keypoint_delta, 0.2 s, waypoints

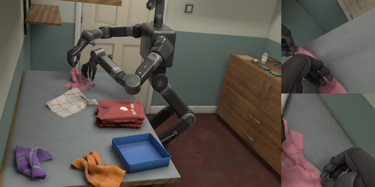R -367 695 1941, 0 100 0, -71 -1 -71, 0, tips 19 48 121, 24 58 125, 6 51 125, -13 50 122, -27 53 109. L -236 733 1845, 0 100 1, 55 1 -83, 35, tips 14 -22 123, 22 -71 126, 0 -71 127, -13 -72 122, -28 -74 109. Base. Camera 784, 5 40 92, 99 -13 0

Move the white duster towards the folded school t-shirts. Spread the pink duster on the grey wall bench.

R500500500t501527483i496482492m499490495r500500500l500500500 L500511501503500503495500497t501500501i500499501m500500500r500500500l500500500 B500500500
